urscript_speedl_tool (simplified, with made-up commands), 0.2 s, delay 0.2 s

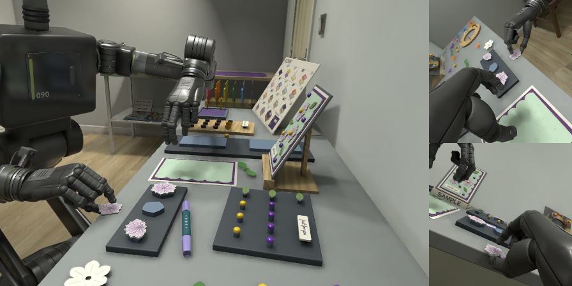R -207 311 533, 72 68 12, 69 -71 -14, 11, tips 15 28 124, 16 64 125, 7 44 74, -10 41 66, -22 39 60. L -80 222 705, -1 100 -4, 28 4 96, 66, tips 15 -6 125, 24 -87 125, 6 -87 125, -10 -40 66, -21 -39 59. Base. Camera 325, 1 32 95, 100 -3 0

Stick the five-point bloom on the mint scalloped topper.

right: speedl(in_tool([0.001, 0.002, -0.002, 0.00, 0.00, 0.00]), a=5)
right: rq_move(234)
right: set_thumb([-0.001, 0.005, 0.003])
right: set_index([0.000, 0.000, 0.000])
right: set_middle([0.000, 0.000, 0.000])
right: set_ring([0.000, 0.000, 0.000])
right: set_little([0.000, 0.000, 0.000])
left: speedl(in_tool([0.000, 0.000, 0.000, 0.00, 0.00, 0.00]), a=5)
left: rq_move(80)
left: set_thumb([0.000, 0.000, 0.000])
left: set_index([0.000, 0.000, 0.000])
left: set_middle([0.000, 0.000, 0.000])
left: set_ring([0.000, 0.000, 0.000])
left: set_little([0.000, 0.000, 0.000])
set_base([0.000, 0.000, 0.00])
